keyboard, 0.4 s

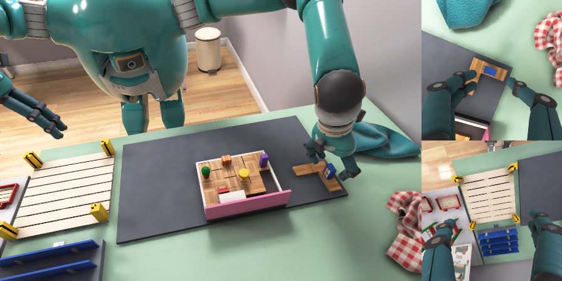R -392 319 332, 0 100 0, 100 0 7, 126, tips 0 -75 146, 12 74 147, -12 74 147. L 262 468 338, 27 96 7, 50 -8 -86, 51, tips 0 35 145, 12 -34 146, -12 -34 147. Base. Camera 542, -3 74 68, 100 4 0

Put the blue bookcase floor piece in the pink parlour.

L> d4 f12 w2 x24 thumb 0 -12 0 index 0 12 -1 middle 0 12 0
